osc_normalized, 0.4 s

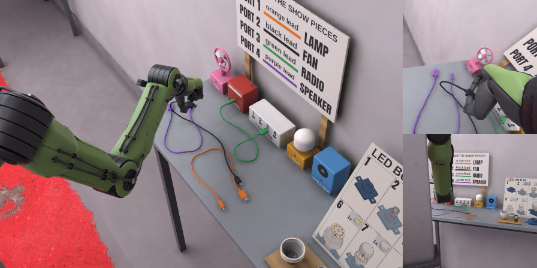R 601 -209 101, -1 -8 -100, 100 -4 -1, 5, tips 17 32 107, 18 60 108, 6 45 63, -10 43 56. Base. Camera -307 -742 1127, 59 33 -74, 41 -91 -8

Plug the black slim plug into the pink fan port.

[0.084, -0.336, -0.347, -0.332, -0.023, 0.285, 1.00, 0.000, 0.025, -0.013, 0.005, -0.027, -0.019, 0.000, 0.007, -0.006, 0.000, -0.001, -0.006, 0.000, 0.000, 0.000]
